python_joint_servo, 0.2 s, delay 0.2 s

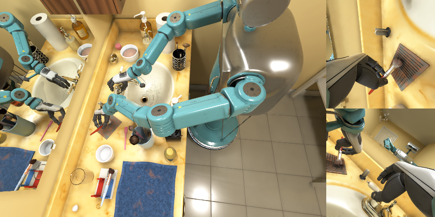R joints 87 -4 -102 58 18 -42 89, 673 114 87, 41 21 -89, 86 24 46, 38, tips 15 20 124, 21 73 126, 4 73 125. L joints 98 27 -119 60 48 -48 27, 710 337 62, 16 66 -74, -94 34 9, 7, tips 16 -35 124, 22 -57 125, 3 -57 126. Torso joints 291. Base. Camera 274 541 859, 14 -40 -91, -98 -15 -8
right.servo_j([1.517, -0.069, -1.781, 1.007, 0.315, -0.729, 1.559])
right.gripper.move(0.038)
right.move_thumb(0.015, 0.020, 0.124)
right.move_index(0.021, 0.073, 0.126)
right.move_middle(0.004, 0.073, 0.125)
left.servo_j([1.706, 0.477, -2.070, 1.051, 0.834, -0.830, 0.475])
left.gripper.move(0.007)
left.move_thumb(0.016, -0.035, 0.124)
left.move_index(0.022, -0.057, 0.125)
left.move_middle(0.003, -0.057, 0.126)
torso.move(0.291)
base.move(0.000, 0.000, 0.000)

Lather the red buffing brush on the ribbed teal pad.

right.servo_j([1.510, -0.074, -1.783, 0.993, 0.314, -0.720, 1.559])
right.gripper.move(0.037)
left.servo_j([1.721, 0.519, -2.095, 1.132, 0.800, -0.844, 0.527])
left.gripper.move(0.000)
left.move_thumb(0.017, -0.053, 0.118)
left.move_index(0.020, -0.048, 0.122)
left.move_middle(0.004, -0.051, 0.123)
torso.move(0.293)
